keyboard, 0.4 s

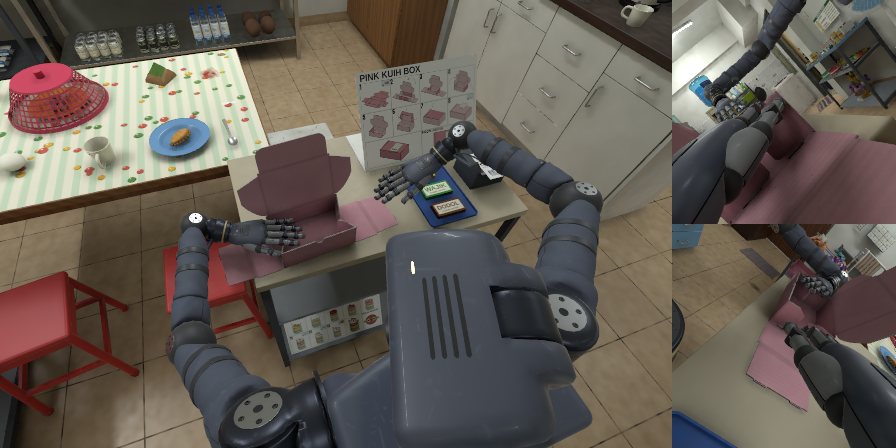R 232 758 666, -12 99 -5, -92 -13 -38, 29, tips 55 104 74, 27 143 97, 5 153 102, -17 145 97, -40 123 85. L -145 825 514, 57 82 4, -82 57 6, 31, tips 56 -104 75, 27 -144 96, 4 -154 102, -18 -145 98, -41 -128 78. Base. Camera 1596, 2 80 60, 100 -3 0

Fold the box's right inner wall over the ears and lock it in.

R> d54 f48 w26 k3 q2 j6 L> a9 r2 s4 x15 thumb -3 -1 0 little -1 1 0
